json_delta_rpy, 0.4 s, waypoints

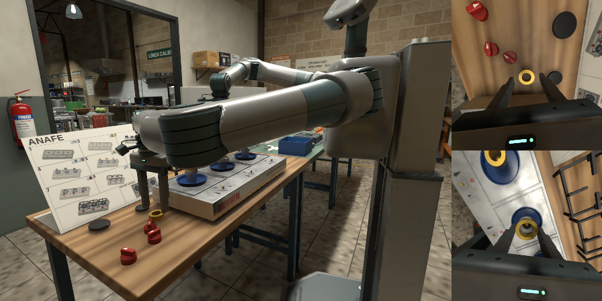R 518 9 158, 0 0 -100, 70 -72 0, 59. L 616 346 44, 0 0 -100, 99 -16 0, 69. Base. Camera 166 920 375, 34 -91 -23, -94 -34 -3

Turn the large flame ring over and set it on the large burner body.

{"right": {"position": {"x": 0.2, "y": -0.7, "z": -24.6}, "rotation": {"roll": 0.0, "pitch": -0.2, "yaw": 0.0}, "grip": 0.38}, "left": {"position": {"x": 0.1, "y": -0.1, "z": -0.1}, "rotation": {"roll": 0.0, "pitch": 0.1, "yaw": 0.0}}, "base": {"forward": -0.1, "left": 0.1, "turn_left": 0.0}}
